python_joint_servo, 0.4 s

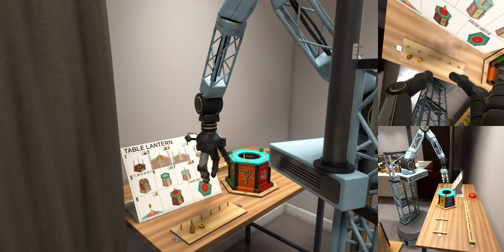R joints -86 35 -41 131 46 31 54, 356 369 974, -1 -1 -100, 70 -71 0, 38, tips 0 -31 175, 30 124 157, 0 30 178, -30 125 156. Torso joints 602. Base. Camera -551 699 1377, 94 -26 -21, -27 -96 -2
arm.servo_j([-1.507, 0.604, -0.716, 2.286, 0.809, 0.545, 0.940])
arm.gripper.move(0.038)
arm.move_thumb(0.000, -0.031, 0.175)
arm.move_index(0.030, 0.124, 0.157)
arm.move_middle(0.000, 0.030, 0.178)
arm.move_ring(-0.030, 0.125, 0.156)
torso.move(0.602)
base.move(0.000, 0.000, 0.000)

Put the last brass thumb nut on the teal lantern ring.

arm.servo_j([-1.488, 0.609, -0.496, 2.280, 0.746, 0.424, 0.616])
arm.move_middle(0.000, 0.030, 0.179)
arm.move_ring(-0.030, 0.126, 0.156)
